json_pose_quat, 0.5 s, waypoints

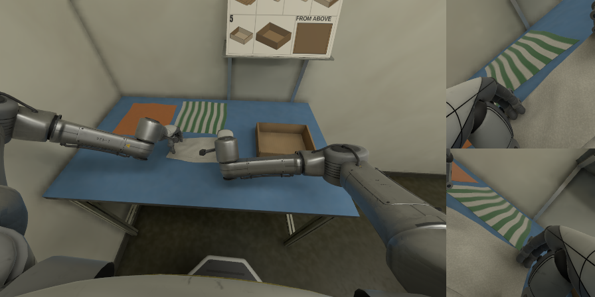R 633 53 826, 24 2 -97, 97 7 24, 58, tips 13 14 134, 25 88 135, 6 89 135, -11 89 132. L 632 274 817, 1 0 -100, -100 8 -1, 60, tips 12 -12 134, 25 -88 136, 6 -88 135, -11 -89 131. Base. Head 5 50. Camera 132 8 1416, 64 5 -77, 9 -100 0
{"right": {"position": [0.633, 0.053, 0.826], "rotation": [0.083, 0.675, 0.728, 0.088], "gripper": 0.058, "thumb": [0.013, 0.014, 0.134], "index": [0.025, 0.088, 0.135], "middle": [0.006, 0.089, 0.135], "ring": [-0.011, 0.089, 0.132]}, "left": {"position": [0.632, 0.274, 0.817], "rotation": [0.004, -0.680, 0.733, -0.004], "gripper": 0.060, "thumb": [0.012, -0.012, 0.134], "index": [0.025, -0.088, 0.136], "middle": [0.006, -0.088, 0.135], "ring": [-0.011, -0.089, 0.131]}, "base": [0.000, 0.000, 0.000], "head": [0.086, 0.871]}

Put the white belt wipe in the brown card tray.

{"right": {"position": [0.620, 0.058, 0.824], "gripper": 0.065, "thumb": [0.012, 0.007, 0.133], "index": [0.024, 0.089, 0.135]}, "left": {"position": [0.638, 0.278, 0.816], "rotation": [0.006, -0.659, 0.752, -0.006], "gripper": 0.059, "thumb": [0.012, -0.014, 0.134], "index": [0.025, -0.089, 0.136], "middle": [0.007, -0.090, 0.136]}}
